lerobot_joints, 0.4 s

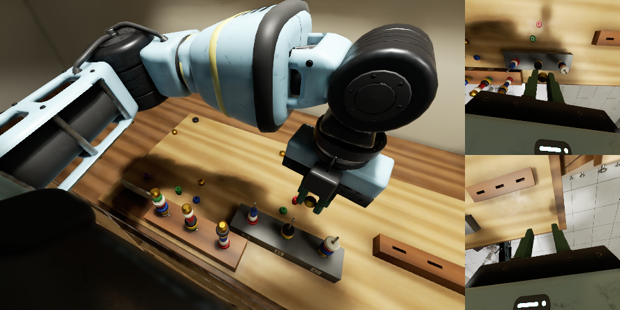R joints 128 81 -84 130 101 -100 51, 368 -363 963, 0 0 -100, -2 -100 0, 36. L joints 125 13 -80 107 97 -99 84, 405 -5 977, 1 0 -100, -19 -98 0, 18. Torso joints 367. Base. Camera 199 35 1267, 61 30 -74, 45 -90 0
{"right_j1.pos": 128.0, "right_j2.pos": 80.8, "right_j3.pos": -83.8, "right_j4.pos": 129.9, "right_j5.pos": 100.5, "right_j6.pos": -100.0, "right_j7.pos": 51.1, "right_grip.pos": 33, "left_j1.pos": 125.1, "left_j2.pos": 13.4, "left_j3.pos": -80.1, "left_j4.pos": 107.4, "left_j5.pos": 97.5, "left_j6.pos": -98.8, "left_j7.pos": 83.9, "left_grip.pos": 17, "t1.pos": 366.7, "forward.pos": 0.0, "left.pos": 0.0, "turn_left.pos": 0.0}

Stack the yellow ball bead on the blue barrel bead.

{"right_j1.pos": 128.1, "right_j2.pos": 80.8, "right_j3.pos": -83.7, "right_j4.pos": 129.8, "right_j5.pos": 100.6, "right_j6.pos": -100.1, "right_j7.pos": 51.0, "right_grip.pos": 33, "left_j1.pos": 124.2, "left_j2.pos": 26.8, "left_j3.pos": -79.2, "left_j4.pos": 119.0, "left_j5.pos": 99.0, "left_j6.pos": -99.2, "left_j7.pos": 91.9, "left_grip.pos": 11, "t1.pos": 365.6, "forward.pos": 0.2, "left.pos": 0.0, "turn_left.pos": 0.0}
